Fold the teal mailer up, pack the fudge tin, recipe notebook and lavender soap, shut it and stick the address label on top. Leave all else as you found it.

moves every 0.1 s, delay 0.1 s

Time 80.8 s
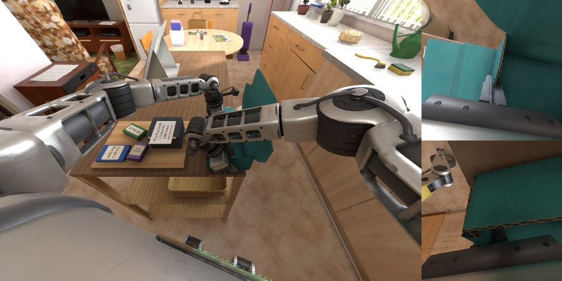C551 R520610310553584496497507600012e551533288 L516612365534594501500501400003e441546322 E519550

hold
R501502501502500498490 L498500500500500500540
R501501502505500498500 L497496500500500500540
R501501501504500498494 L496493500500500500540
R501502500501500498495 L498488500500500500517
R501502500499500499495 L500477500
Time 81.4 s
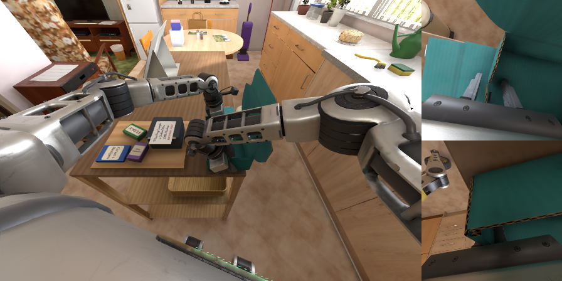C551 R520610310554584501497500600009e551532288 L515610365534594501500501400060e439545322 E519550

R501502500499500499495 L502464501
L503458500
R503502498500499498500 L499462503500499500500
R512501489500494498500 L481481517499489501500
R522501480499488498500 L461502533499478501500
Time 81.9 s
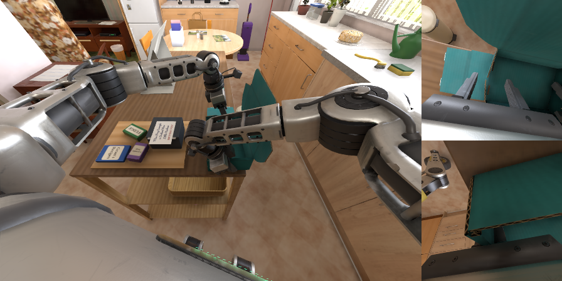C551 R521610310554584502496501600009e554532288 L514591366534594502503501400060e436537324 E519550

R526502476499485499500 L454516539499475502500
R526502475499485499500 L459523537499478502500
R526502475500485498500 L472534531499487501500
R525503477500485498500 L484539524500495500500
R516503485499491498500 L493528513
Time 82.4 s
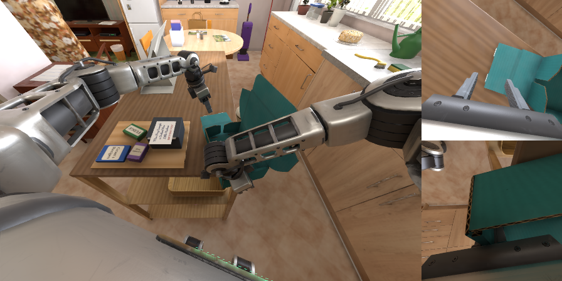C551 R533611297551584517468500595009e568526286 L495603385529595510537499407060e436542323 E519550

R507503494499497498500 L499511504
hold
hold
R502502499
hold
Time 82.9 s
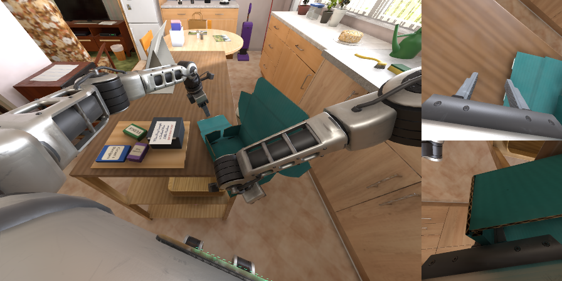C551 R536611294550584520463499593009e569525286 L494608387529595511537500407060e437543323 E519550

hold
hold
hold
L501499500
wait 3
L502506500500501500500
L504511501
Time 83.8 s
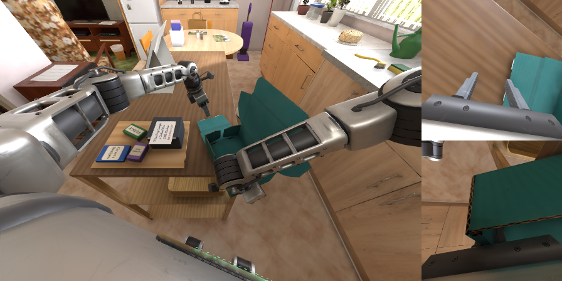C551 R536611294550584520463499593009e569525286 L494608387529595511537500407060e438543323 E519550

L505514502500501500500
L505513501
L504508497500501500500
L504502493
L504495493498501500500
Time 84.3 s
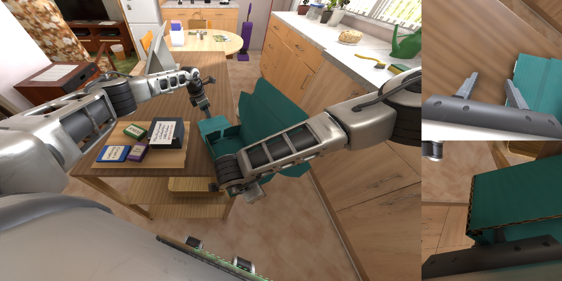C551 R536611294550584520463499593009e569525286 L496613387529595511535500406059e440545322 E519550

L504486493496500499500
L505479491492500497500
L506480488487501495500
L509491481483501493500
L511502474482500493500
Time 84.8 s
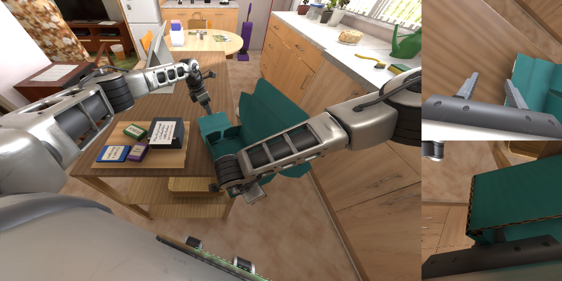C551 R536611294550584520463500593009e569525286 L497605383534594498535486407058e442543323 E519550

L512508471483500493500
L513508471484501494500
L512497472483501494500
L512488470481501493500
L512484470481500493500
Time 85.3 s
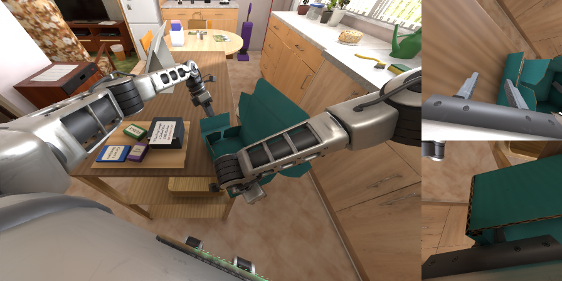C551 R536611294550584519463500593009e569525286 L503604369544584470531454417059e446546322 E519550

L512485471482500493500
L513486470481500492500
L513487469480500492500
L513491468483500494500
L513494469490500496500
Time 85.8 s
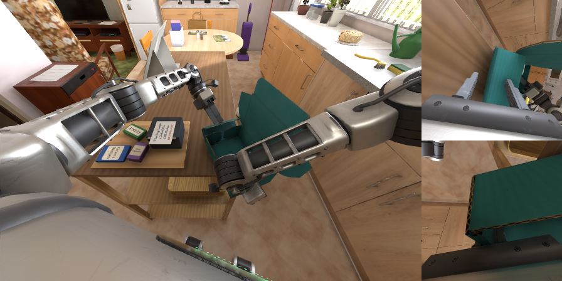C551 R536611294550584520463500593009e569525286 L509596352554562443523424439060e444551321 E519550

L512496473501499499500
L511498477511497502500
R501502502499500498500 L510502484522496504500
L509506493530495505500
L509507498534495505500
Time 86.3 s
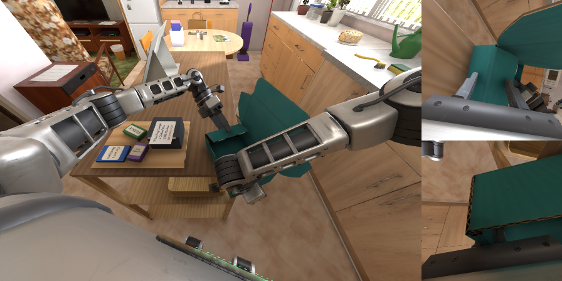C551 R536611294550584520463500593009e569525286 L515596340555572458527437427060e427551318 E519550

L509509500536496504500
L508513503536497503500
R501503501 L506517508534498502500
L502521514527499501500
L498523517518500500500e498507496
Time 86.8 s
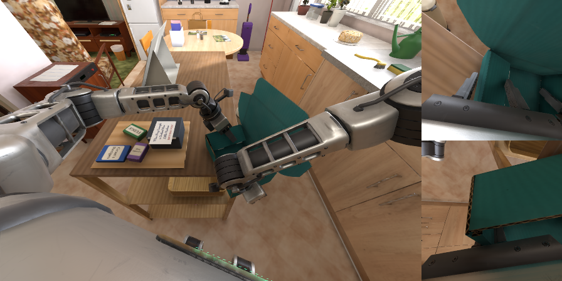C551 R536611294550584520463500593009e569525286 L519602342552584514535494406060e420550316 E519550

L497516513509500500500
hold
hold
hold
L499503503502500500460
